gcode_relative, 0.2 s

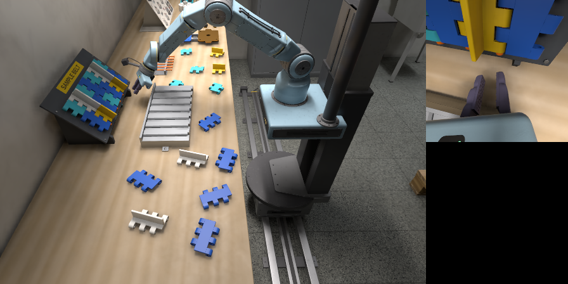R 760 10 62, 61 18 -77, 37 -93 7, 22. Base. Camera 417 1092 738, 0 -73 -68, -100 1 -1

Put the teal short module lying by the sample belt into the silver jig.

G91 G1 X1.6 Y-1.3 Z-2.3 A3.2 B0.1 C-3.7 S22.0
